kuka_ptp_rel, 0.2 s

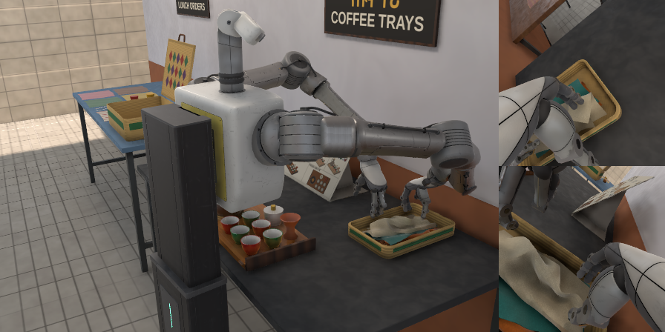R joints 76 38 -110 59 -22 38 91, 700 -97 62, 1 0 -100, 12 99 0, 53, tips 13 16 134, 26 86 135, 7 86 135, -11 43 71. L joints 94 31 -115 84 -59 35 138, 548 -10 104, 3 31 -95, 8 95 31, 94, tips 10 4 134, 26 -106 136, 7 -106 136, -11 -43 71. Torso joints 784. Base. Camera -579 -1065 828, 50 79 -36, 83 -55 -4

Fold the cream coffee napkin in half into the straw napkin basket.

R: PTP_REL {A1 1.79, A2 0.88, A3 -0.64, A4 0.50, A5 -0.53, A6 1.50, A7 0.81}
L: GRIP(94.3)
